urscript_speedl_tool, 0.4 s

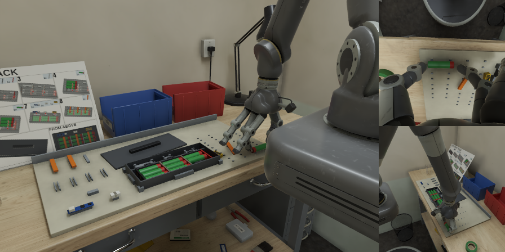R 227 390 805, -3 100 -2, -84 -4 -54, 69, tips 0 -47 176, 30 124 157, 0 45 178, -30 124 157. Base. Camera 436, 0 39 92, 100 -1 0

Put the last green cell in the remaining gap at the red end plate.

speedl(in_tool([-0.001, 0.000, 0.013, 0.00, 0.00, 0.00]), a=5)
rq_move(156)
set_thumb([0.000, 0.008, 0.000])
set_index([0.000, 0.000, 0.000])
set_middle([0.000, -0.017, 0.000])
set_ring([0.000, 0.000, 0.000])
set_base([0.000, 0.000, 0.000])
